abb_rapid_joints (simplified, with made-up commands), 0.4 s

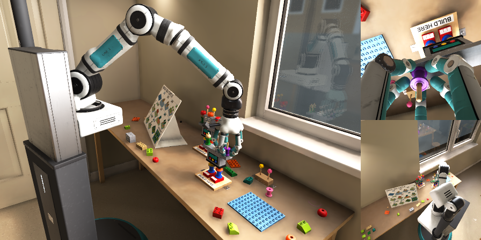R joints 60 42 88 1 50 -63, 361 -517 167, 0 1 -100, 100 5 1, 33, tips 0 -26 146, 23 -7 146, 14 19 146, -14 20 147, -25 -8 146. Torso joints 686. Base. Camera -418 -935 619, 71 61 -35, 65 -76 1
MoveAbsJ [60.0,41.7,88.4,0.7,50.2,-63.1], v10, fine, tool0;
g_MoveTo 33.4;
Set_thumb [0.0,-26.3,146.4];
Set_index [23.2,-7.5,146.3];
Set_middle [14.0,19.0,146.4];
Set_ring [-14.2,19.6,146.5];
Set_little [-25.0,-8.2,146.0];
Set_torso [685.8];
Set_base [0.0,0.0,0.0];

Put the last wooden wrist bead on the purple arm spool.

MoveAbsJ [60.0,39.5,88.3,0.7,52.5,-63.0], v80, fine, tool0;
g_MoveTo 48.8;
Set_thumb [0.0,-33.6,146.3];
Set_index [31.6,-10.3,146.3];
Set_middle [19.8,27.7,146.4];
Set_ring [-19.7,27.5,146.3];
Set_little [-32.5,-10.7,146.3];
Set_base [-0.1,-0.2,0.0];
